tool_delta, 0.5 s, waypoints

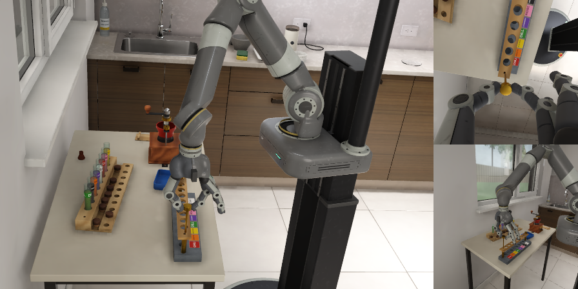R -9 862 1293, 1 100 4, 97 -2 25, 18, tips 0 -22 176, 30 95 176, 0 20 178, -30 94 176. Base. Camera 1059, 4 45 89, 100 -9 0

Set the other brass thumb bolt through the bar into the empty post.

R503498507500499500485t500514495i500500500m500479491r500500500 B500500500
